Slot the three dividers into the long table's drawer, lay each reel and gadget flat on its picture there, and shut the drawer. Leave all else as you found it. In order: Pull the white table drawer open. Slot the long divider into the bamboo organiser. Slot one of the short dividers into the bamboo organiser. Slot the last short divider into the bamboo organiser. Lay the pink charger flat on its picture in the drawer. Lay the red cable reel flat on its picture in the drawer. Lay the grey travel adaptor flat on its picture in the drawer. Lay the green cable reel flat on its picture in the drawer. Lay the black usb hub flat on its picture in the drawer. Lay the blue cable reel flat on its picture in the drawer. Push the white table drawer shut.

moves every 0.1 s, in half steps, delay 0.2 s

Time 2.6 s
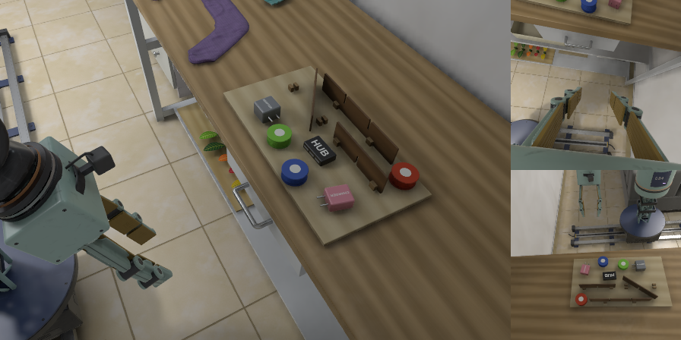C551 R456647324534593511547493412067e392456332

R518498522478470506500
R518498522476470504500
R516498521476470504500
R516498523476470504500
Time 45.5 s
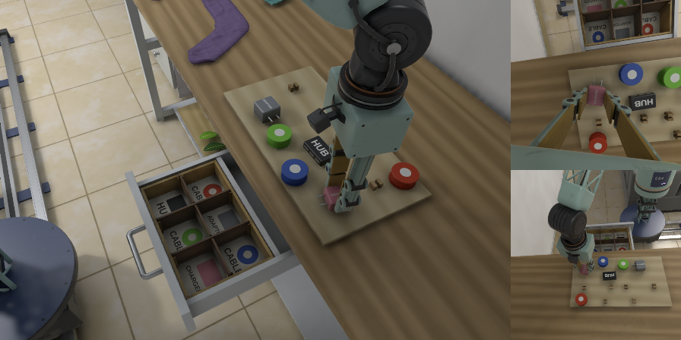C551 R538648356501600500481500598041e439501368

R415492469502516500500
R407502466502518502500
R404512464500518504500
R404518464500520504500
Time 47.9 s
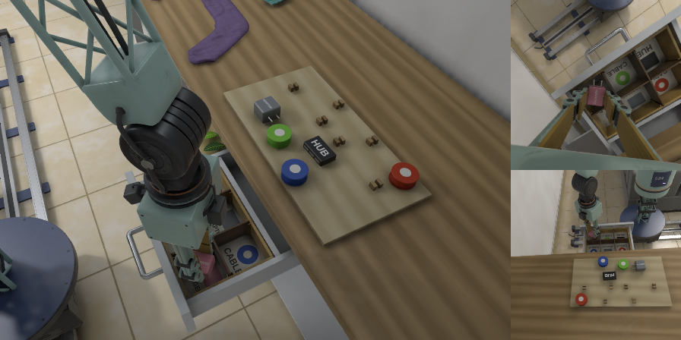C551 R472671332500600500526500597041e422480347

R500528500
R500520500
R500508500
hold
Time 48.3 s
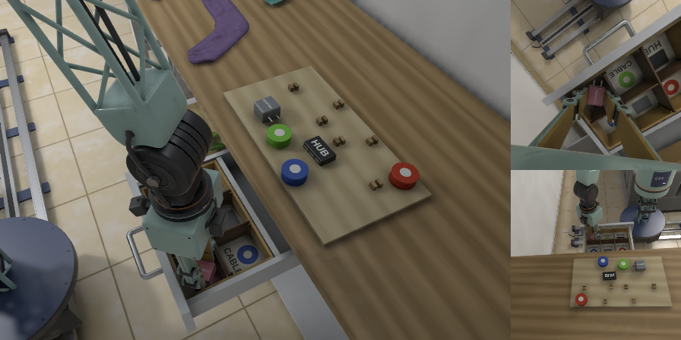C551 R473679332500600500526500597041e426486345

hold
R500502500500500500510
R500502500500500500505
hold
hold
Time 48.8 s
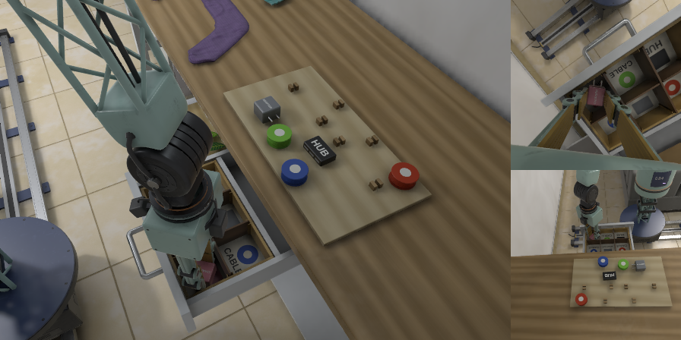C551 R473680332500600500526500597045e427487345

R500500500
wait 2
R500484500
R500464500
R500442500
R504434502500500500529
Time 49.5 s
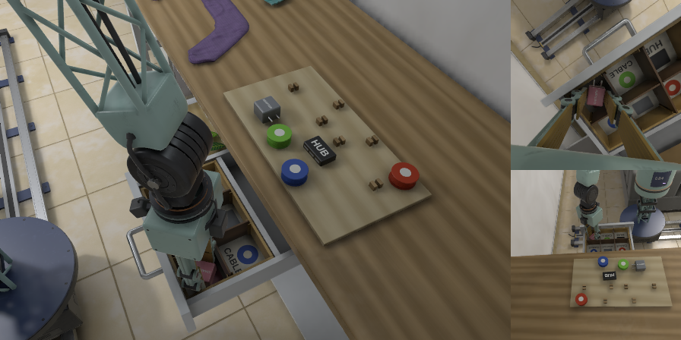C551 R473679332500600500526500597046e426487345

R521426508
R539424515
R564434524500502502500
R579446531
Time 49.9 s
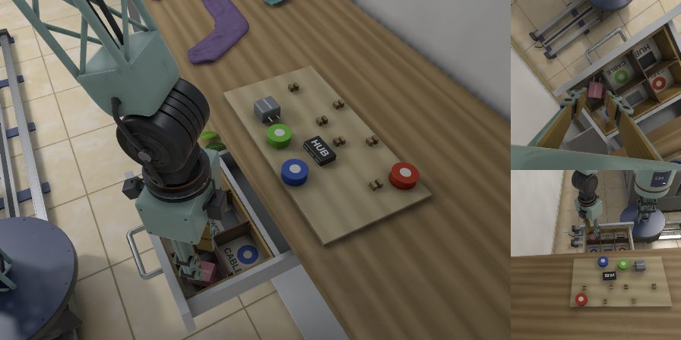C551 R474665332501600500526500597053e420477348

R593456534
R596462536500502500500
R598470538
R598476540
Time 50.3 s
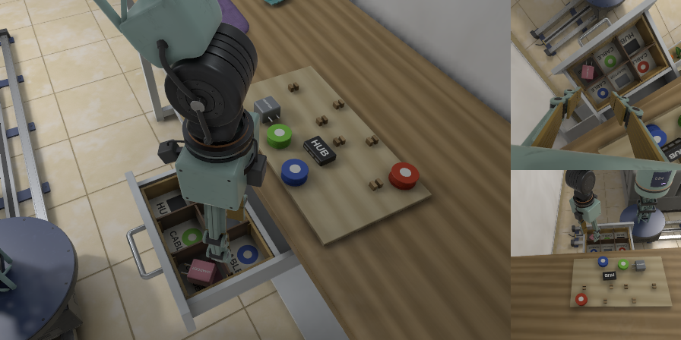C551 R490653338500600500526500596075e420475355

R602478537
R602482537502502498500
R600486537
R600488537500502496500
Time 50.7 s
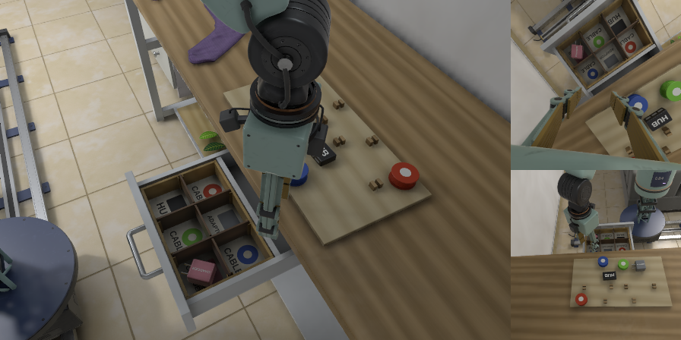C551 R510646346499600500527501596075e426481361

R602488539
R602490539500502496500
R602494537502502496500
R604496539
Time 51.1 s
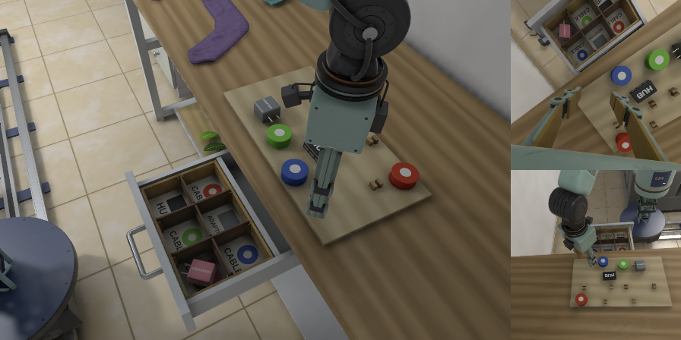C551 R531643354498600500529501596075e435493367

R604498539501502494500
R600500537
R587502532
R577508527500500496500
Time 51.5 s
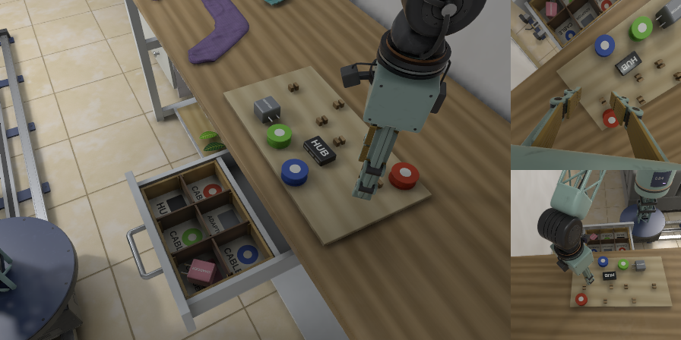C551 R552641362498600500530500595075e445511371

R564510522
R550514518
R533514511
R519508506
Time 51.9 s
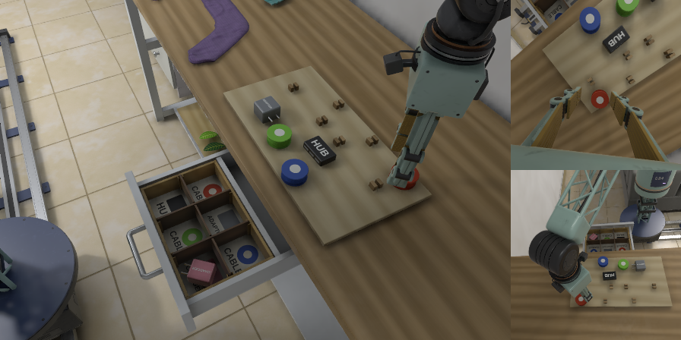C551 R568641368499600500531501595075e453535375

hold
hold
hold
hold
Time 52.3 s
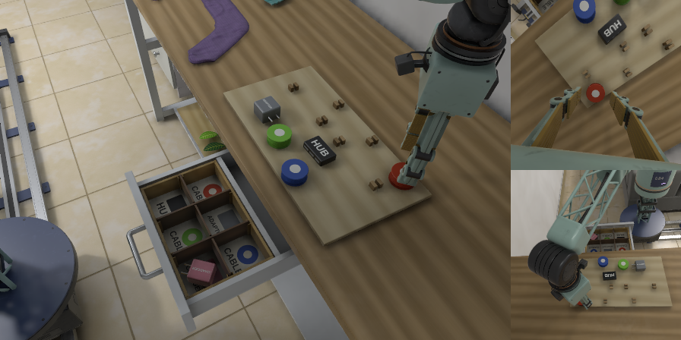C551 R573642370500600500531500595075e456544376

R500516500
R500532498500502500485
R502540498
R502534498
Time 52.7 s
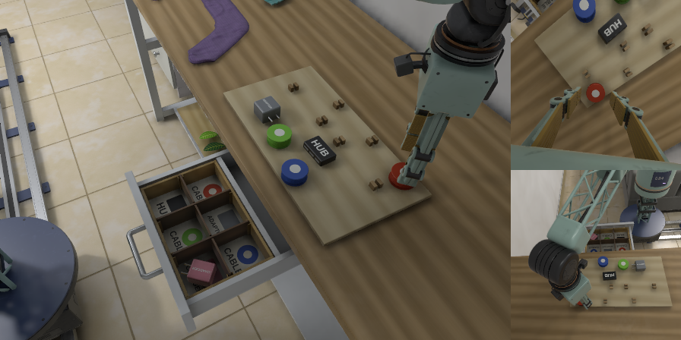C551 R573643369500600500531500595075e456544376

R502518500
hold
R500498500
R500500500500500498489
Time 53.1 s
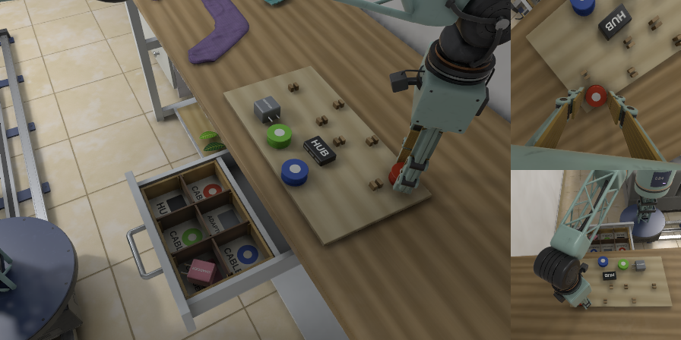C551 R573650369500600500531500595060e456548376

hold
hold
hold
hold
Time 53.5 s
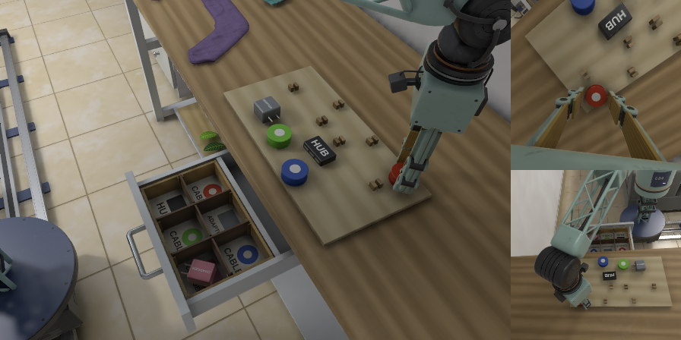C551 R573650369501600500531500595060e456546376

hold
hold
hold
hold
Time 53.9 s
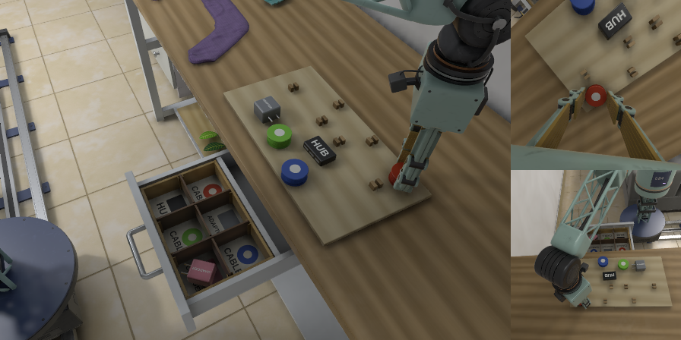C551 R573650369501600500531500595053e456546376

hold
R498482500
R494464501
R478448504
R462448505500498502500
R444448507500498502500
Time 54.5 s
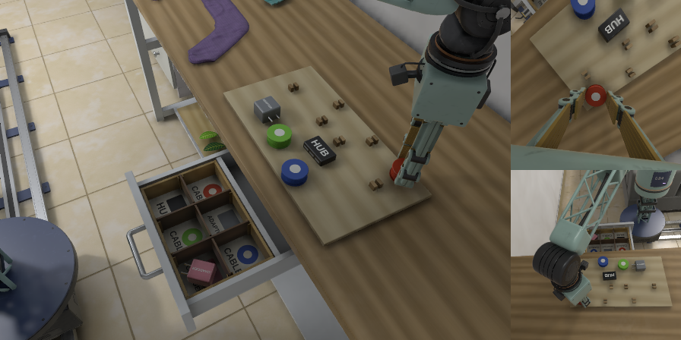C551 R572646369501600500531500595053e455542376

R428460508
R417472511
R407482512500498502500
R397488513
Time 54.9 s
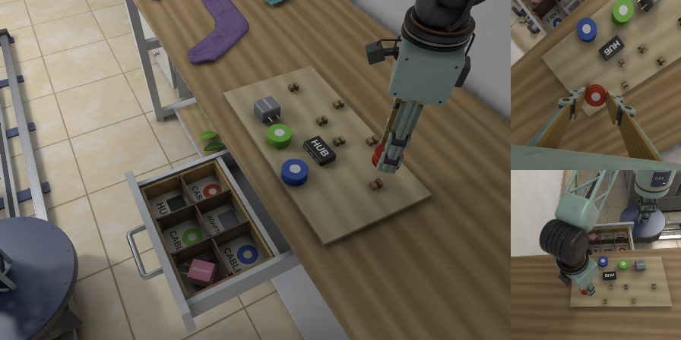C551 R559637371502600500531499595053e448517377

R389496514501498506500
R389500514501498506500
R391508514
R393512513501498506500
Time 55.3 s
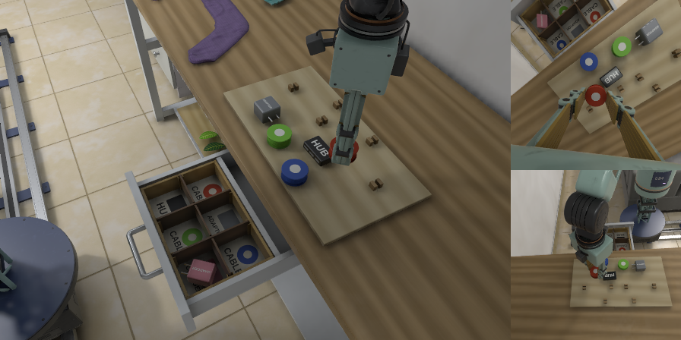C551 R538635374503600500529499596053e435492378

R393518515
R395522515501498506500
R395524513
R397528513501498506500
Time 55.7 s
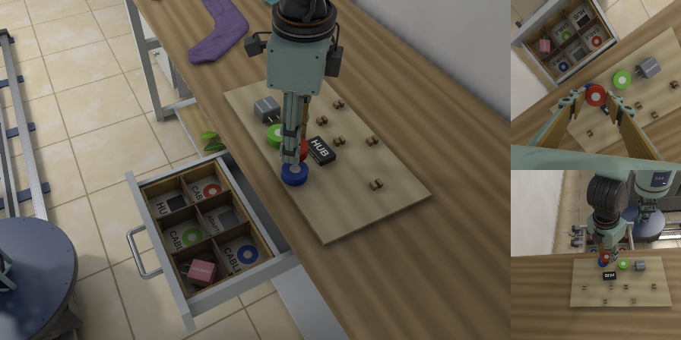C551 R515638377503600500528499596053e425477380

R397534513
R399540515
R403546515500498504500
R409554512
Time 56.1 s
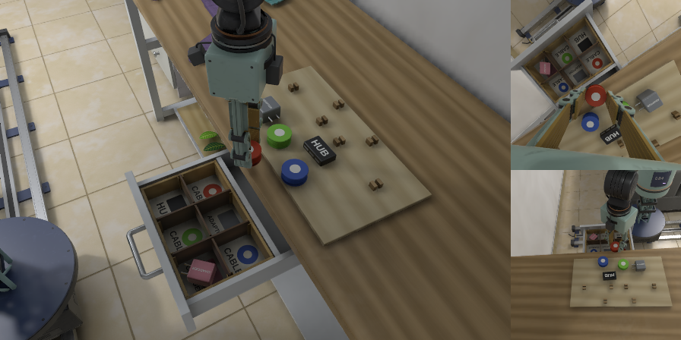C551 R493645380502600500527499596053e418469381

R422564509
R440570507
R462562505
R484546501
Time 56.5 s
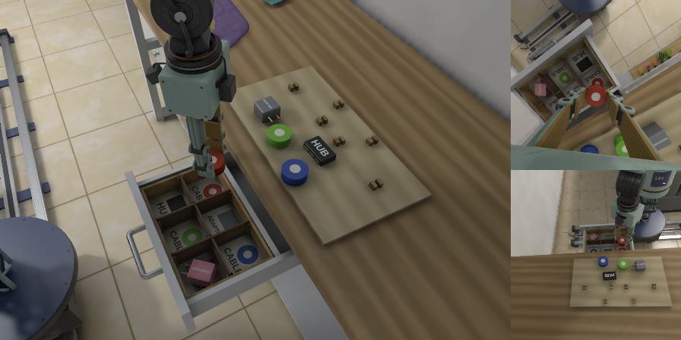C551 R475657382502600500526500597053e417467383

R496522500
hold
hold
R502498500
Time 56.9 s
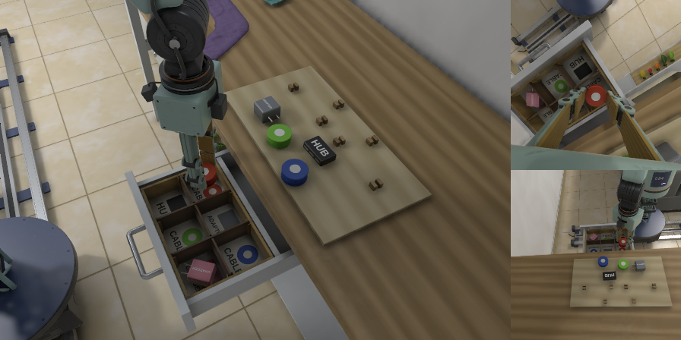C551 R471666383500600500526500597053e422473383

hold
hold
R500512498500498500500
R500526498
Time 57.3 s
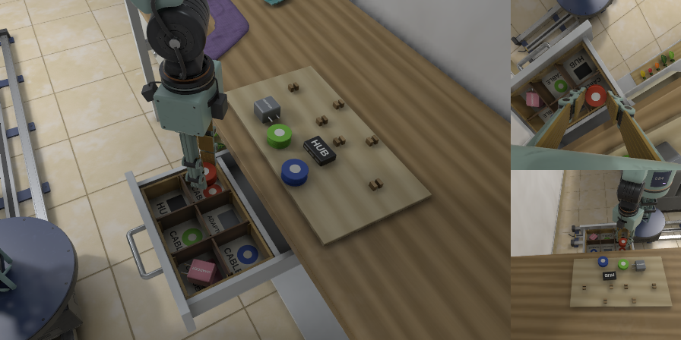C551 R471665383500600500526500597053e422473383

R500540500
R498546500
R498546500
R500540500
